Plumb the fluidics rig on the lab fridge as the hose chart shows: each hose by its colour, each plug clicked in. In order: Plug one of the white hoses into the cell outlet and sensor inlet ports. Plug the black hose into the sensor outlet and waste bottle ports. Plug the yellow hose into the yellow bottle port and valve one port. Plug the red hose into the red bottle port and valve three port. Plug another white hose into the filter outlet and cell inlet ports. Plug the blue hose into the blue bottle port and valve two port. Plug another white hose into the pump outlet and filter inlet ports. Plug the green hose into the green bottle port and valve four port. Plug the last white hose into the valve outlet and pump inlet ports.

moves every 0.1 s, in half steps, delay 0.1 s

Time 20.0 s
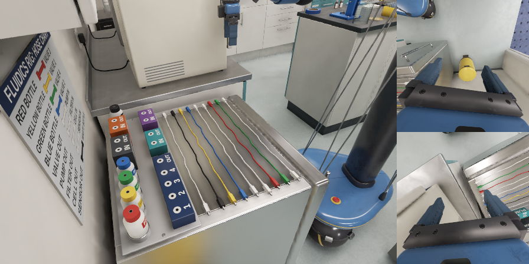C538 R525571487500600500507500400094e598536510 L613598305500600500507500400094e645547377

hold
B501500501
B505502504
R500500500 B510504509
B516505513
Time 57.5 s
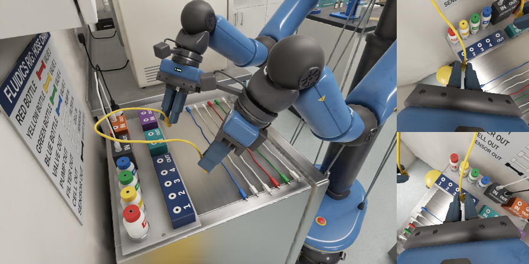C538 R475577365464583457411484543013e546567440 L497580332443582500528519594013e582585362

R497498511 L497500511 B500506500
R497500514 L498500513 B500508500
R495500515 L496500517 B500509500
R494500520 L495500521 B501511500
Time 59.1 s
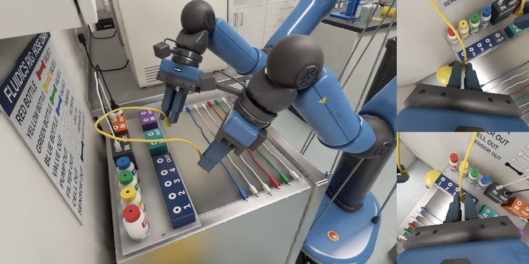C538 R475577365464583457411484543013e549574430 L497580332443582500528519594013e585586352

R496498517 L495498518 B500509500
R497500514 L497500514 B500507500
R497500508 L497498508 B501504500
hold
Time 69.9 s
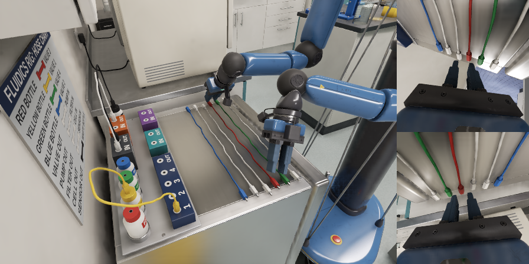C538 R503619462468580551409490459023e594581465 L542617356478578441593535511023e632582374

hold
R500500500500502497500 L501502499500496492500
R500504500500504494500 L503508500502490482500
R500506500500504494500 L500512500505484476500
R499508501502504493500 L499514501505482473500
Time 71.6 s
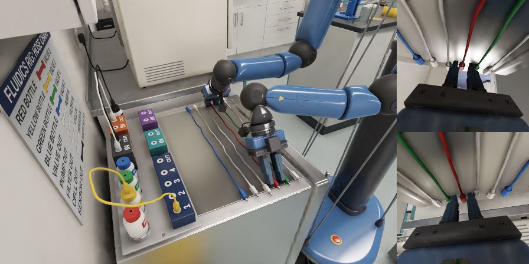C538 R503625462480582554406500465023e588580463 L542626356520582446594500534023e610575376

hold
hold
hold
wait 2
R500488497490504501500 L499486501505494509500
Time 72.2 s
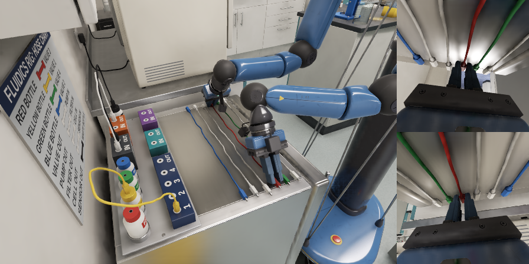C538 R503625462480582554406500465013e588580462 L542626356520582446594500534013e610575376

R500472494480510502500 L496472504511488517500
R498460480474514505500 L489460500515484522500
R493454463470514506500 L479452492516482526500
R485452443469516504500 L465450486517480528500
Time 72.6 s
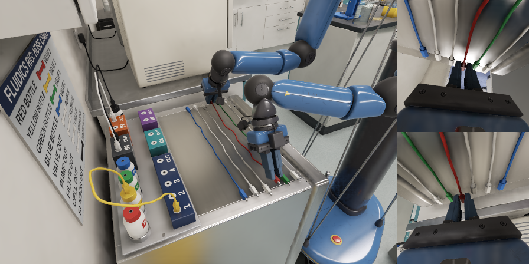C538 R502619459481589542404492474013e586579463 L540619356513589455589509544013e612576374

R479452427469516504500 L456450478516480526500
R475452417469516504500 L446448474516480526500
R474452413469516504500 L442448472517480528500
R472452411469516504500 L440448471517482528500
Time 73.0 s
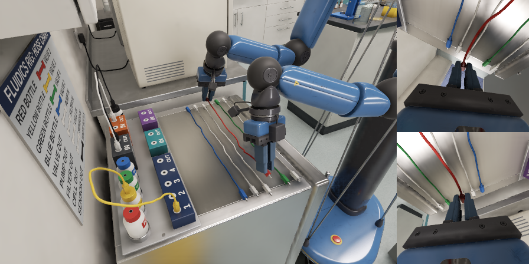C538 R498609444482595524402485487013e580577460 L532609352502594467580519557013e608574371

R474452410469514504500 L443448471517482528500
R474452407467514506500 L443448471517480528500
R475452406469516507500 L443450471517480528500
R477458404470516506500 L444454472517482528500
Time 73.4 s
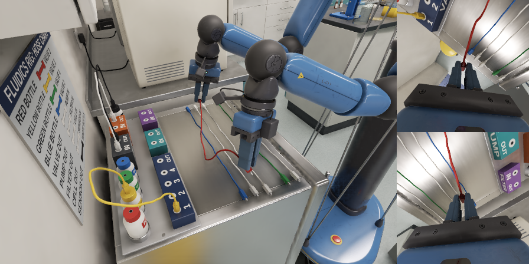C538 R492597421479598500402479505013e569571452 L517596345483597480563526573013e599569365

R480462402469514504500 L446458474516482526500
R483466399469514504500 L446464474516482526500
R484468397470514506500 L449468477516482526500
R486470396471514507500 L450468475516482526500
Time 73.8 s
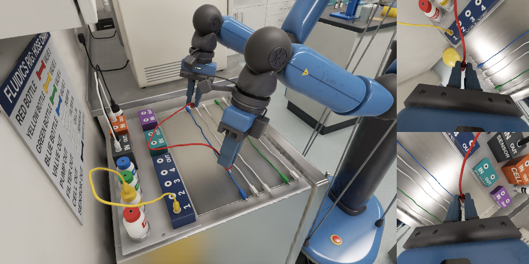C538 R488590402475595483404479519013e565568447 L506588339468594488549527583013e595566361

R487472398473514506500 L450468475515482525500
R487474398470514506500 L447470475516482526500
R484480400469516507500 L442472475516482526500
R481496411467516506500 L432476476514482527500
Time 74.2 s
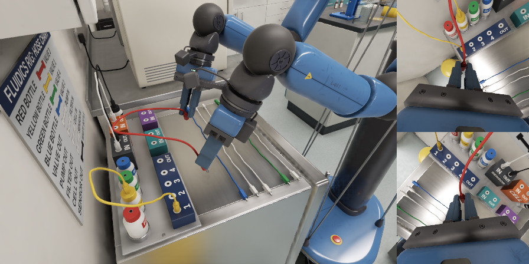C538 R484584379469589466408481534013e563563440 L494581334452587493531524592013e592563356

R476512427467516506500 L420482476516480529500
R473530444469516507500 L409490475517480528500
R471544456469516507500 L402496476517480528500
R470554465469514507500 L405506479516480529500
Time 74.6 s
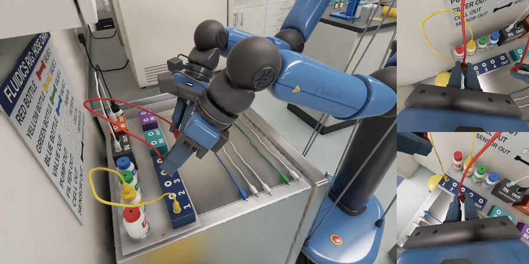C538 R479587360459576449415488551013e564563437 L473577327434575496510514598013e584555352

R473556471471514507500 L417516484513482526500
R480552478477512505500 L444528489511486520500
R486544485484508504500 L468538494509490516500
R492538491490506504500 L487548498507494513500
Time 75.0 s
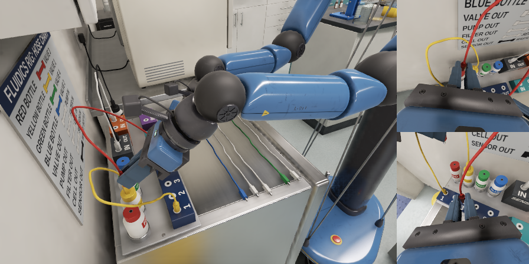C538 R473599353452563439420497561013e565563438 L457582324423563494496505600013e579550350

R496534496491506502500 L499550501504494510500
R497530497491504502500 L501546501503496506500
R496524498494502503500 L501536501501498504500
R497512500 L501522501501498504500
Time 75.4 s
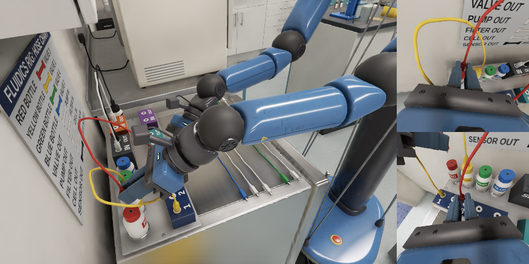C538 R472605352448558437423500563013e565564438 L456591324419559493492501600013e580551351

R500504500 L501508501501498501500
hold
hold
L501500501
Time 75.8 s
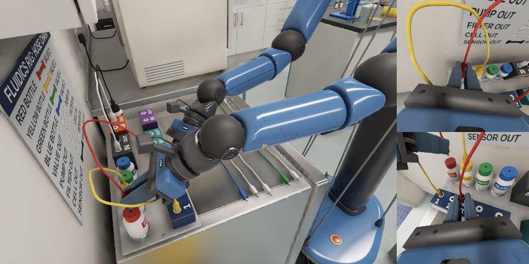C538 R471607352448558437423500564013e565563438 L456594324418557493491500600013e580551351

hold
R500500500
R500506500499502501500 L500506500497502500500
R499514501 L501514499
R500518500 L501516499
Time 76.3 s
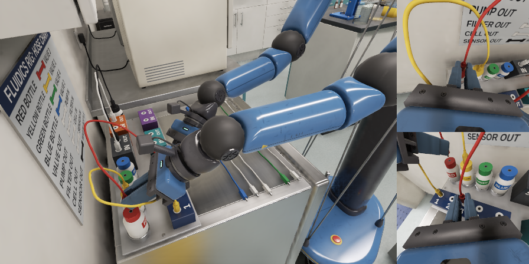C538 R471608352447557437423500564013e565563437 L456596324419558493492501600013e580551351

R500516500 L500516500499502501500
R500518500499500499500 L500518500
R500516500 L500516500
R500518500 L501520501
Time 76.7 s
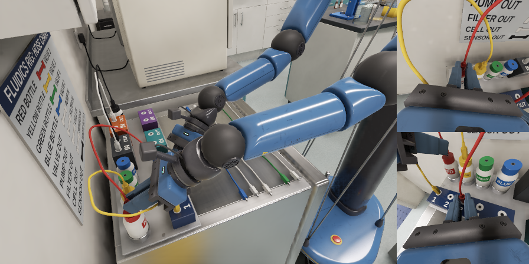C538 R471612352447556437423500564013e564563437 L457599323418556493493502600013e580550351

R500524500 L501526501500500497500
R500526500 L500528500
R500528500 L500530500
R500526500 L500528500
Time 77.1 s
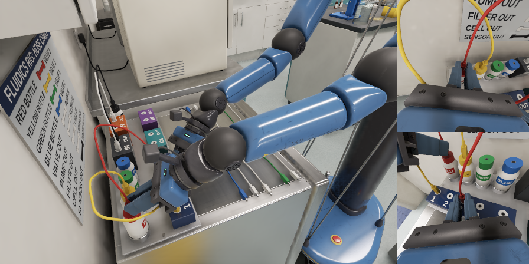C538 R471613352446555436424500564013e564562437 L457600324417555492492502600013e579549350

hold
hold
hold
R500510500 L500512500
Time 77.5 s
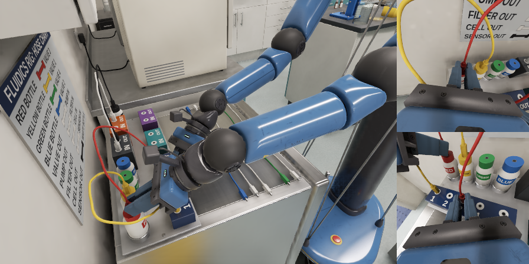C538 R471613352446555436424500564013e563562436 L457601323417555492492502600013e579549350

R500500500503498497514 L501502501500500494514
R500498500503500497510 L501500501502500496510
R500498500501500499500
hold
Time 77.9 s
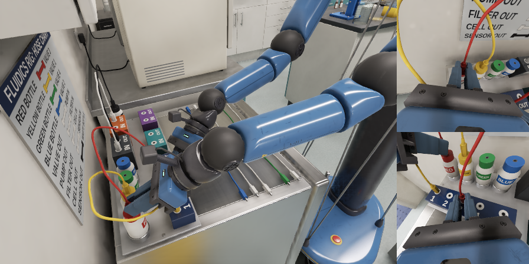C538 R471613352447557437423500564013e564563437 L456601323418557493492502600014e580551351

hold
hold
R501498501 L501496499
R509484510504498499500 L513482502496504496500
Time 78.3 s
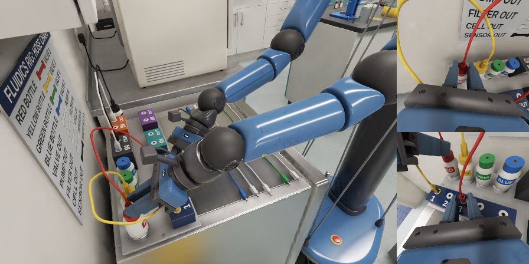C538 R471613352447557437423500564023e564562437 L457601324418557493492502600023e579550351

R518468522510496499500 L528470504495506491500
R524462529514492498500 L545462505492508488500
R527462529519490496500 L559460505488512484500
R526470531526488495500 L571466506485516478500
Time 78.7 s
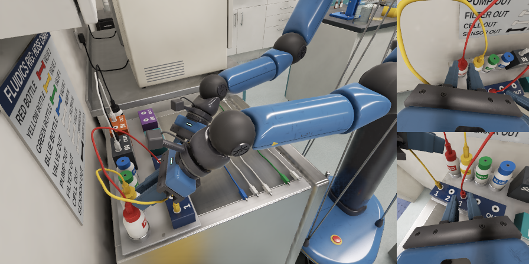C538 R476606358452564440420495560023e568567441 L466593325423564494500509600023e587558352

R524480532530484494500 L582474506484518474500
R523488533531484496500 L583482508484518471500
R518492538531484496500 L579490509484518471500
R515496549531484493500 L572498513483520472500
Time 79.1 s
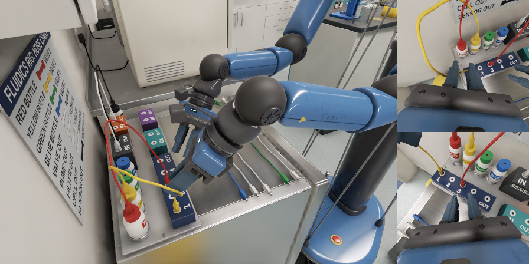C538 R481602364459576450414486549023e568567441 L482588326435576495514518597023e593563353

R513498564531484493500 L563506518483520472500
R510500578533484494500 L553514522484520471500
R508502591533484494500 L547520525484520471500
R506502595533484494500 L541522527483520472500
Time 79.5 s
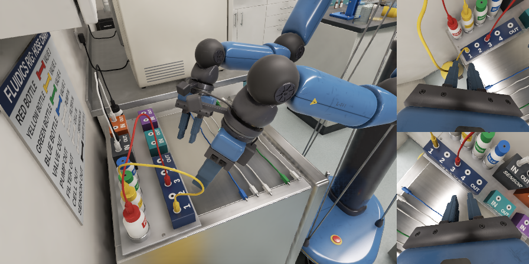C538 R483602382469590468408480532023e567567444 L496591331454588492535526590023e596566356

R506502598533484494500 L539522527483518472500
R505502599533484494500 L541524527484518471500
R505502599531484493500 L543524526484518471500
R506504598531484493500 L540524526483520472500
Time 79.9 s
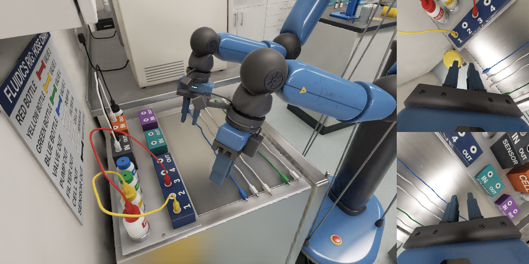C538 R485602401475596485404478518023e566568447 L504595336470594487551528581023e596567359

R506506595533484494500 L539524524483520472500
R505510591533484494500 L536524524483518472500
R505514585533484494500 L534526523483518472500
R504520581533484494500 L533528521483518472500
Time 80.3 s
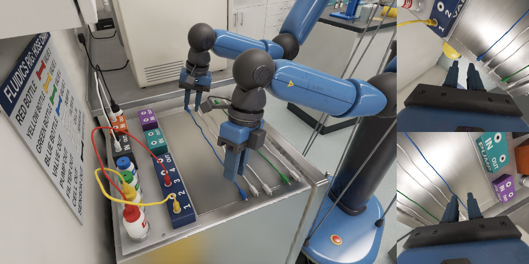C538 R486604422480598505402480500023e567569451 L513601341487596477568526569023e596567364

R505522577531484496500 L530528518483518472500
R506524574531484496500 L530530518483518472500
R504524572533484494500 L530530521484520474500
R504526572533484494500 L530530521484520474500
